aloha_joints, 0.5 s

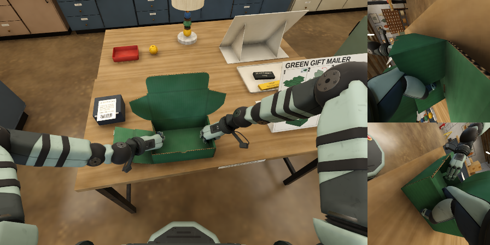R joints 112 15 13 95 -18 -15 -103, 493 -108 24, 20 -3 -98, -8 100 -5, 3, tips 13 31 103, 20 47 104, 3 48 104, -11 49 101. L joints 90 45 41 115 -17 27 -158, 498 117 31, 75 7 -66, -6 100 3, 0, tips 16 -38 101, 18 -49 105, 4 -46 104, -10 -43 102. Torso joints 721. Base. Head 0 54. Camera 125 0 665, 58 0 -81, 0 -100 0
[1.579, 0.785, 0.718, 1.999, -0.303, 0.474, -2.766, 0.00, 0.016, -0.038, 0.101, 0.018, -0.049, 0.105, 0.004, -0.046, 0.104, -0.010, -0.043, 0.102, 1.947, 0.265, 0.235, 1.650, -0.321, -0.269, -1.797, 0.04, 0.013, 0.031, 0.103, 0.020, 0.047, 0.104, 0.003, 0.048, 0.104, -0.011, 0.049, 0.101, 0.721, 0.000, 0.000, 0.000, 0.000, 0.947]

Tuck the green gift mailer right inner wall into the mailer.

[1.582, 0.780, 0.718, 1.996, -0.296, 0.483, -2.752, 0.03, 0.016, -0.034, 0.101, 0.019, -0.053, 0.105, 0.004, -0.051, 0.104, -0.010, -0.048, 0.102, 1.853, 0.325, 0.253, 1.542, -0.422, -0.371, -1.843, 0.00, 0.017, 0.063, 0.085, 0.016, 0.030, 0.096, 0.003, 0.039, 0.100, -0.010, 0.045, 0.100, 0.721, 0.000, 0.000, 0.000, 0.000, 0.946]
